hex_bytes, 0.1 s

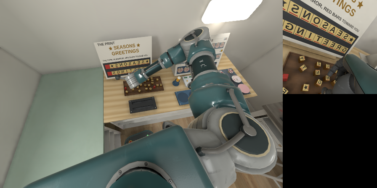R -37 630 393, 0 100 -1, 23 1 97, 17, tips 15 25 124, 15 69 126, 7 43 75, -10 40 66, -21 39 59. Base. Head -20 64. Camera 1520, 0 90 43, 100 0 0

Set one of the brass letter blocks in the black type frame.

7FF80281E80380980DD3A800800800800800800800800800800800800800800800800800800800800
